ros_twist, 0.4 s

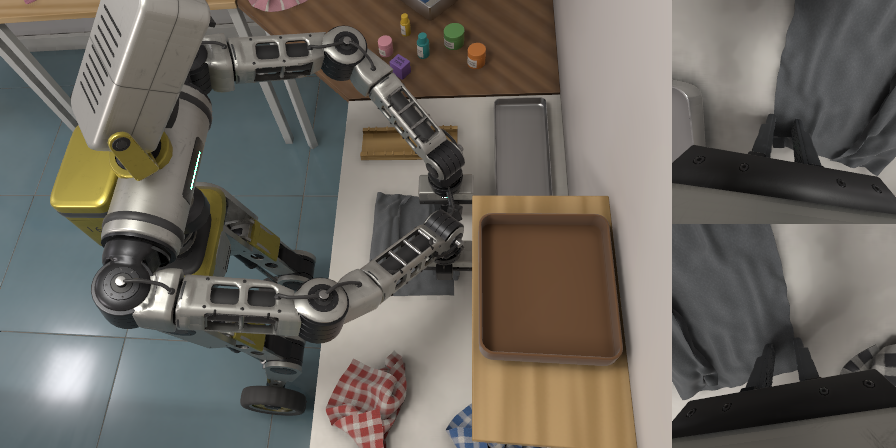R 524 -10 14, 2 0 -100, 100 0 2, 27. L 522 141 13, 1 0 -100, -100 0 -1, 24. Base. Camera 549 -502 1222, -20 44 -88, 98 10 -17

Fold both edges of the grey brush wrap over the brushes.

right_twist: {linear: {x: -0.008, y: 0.001, z: -0.003}, angular: {x: -0.01, y: 0.02, z: 0.00}}
right_gripper: {position: 0.022}
left_twist: {linear: {x: -0.009, y: -0.001, z: -0.004}, angular: {x: 0.00, y: 0.00, z: 0.00}}
left_gripper: {position: 0.021}
cmd_vel: {linear: {x: 0.000, y: 0.000}, angular: {z: 0.000}}
